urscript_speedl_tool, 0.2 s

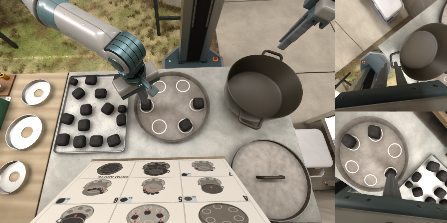R -105 546 247, -1 100 0, -84 -1 -54, 0. L 402 459 426, -14 99 0, -45 -7 -89, 22. Camera 1426, -3 94 34, 100 3 0

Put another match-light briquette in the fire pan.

speedl(in_tool([-0.001, 0.001, 0.000, 0.00, 0.00, 0.00]), a=5) # right
rq_move(254) # right
speedl(in_tool([0.000, 0.000, 0.000, 0.00, 0.00, 0.00]), a=5) # left
rq_move(211) # left
